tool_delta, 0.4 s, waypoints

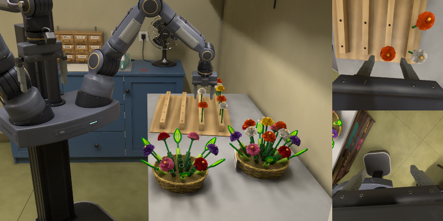R -345 308 943, 0 100 0, -73 0 -69, 110. L 185 535 1494, 2 98 20, 100 0 -8, 62. Base. Camera 1512, 1 38 93, 100 -2 0

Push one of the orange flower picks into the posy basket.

R500500500 L501501559500500500500 B500500500
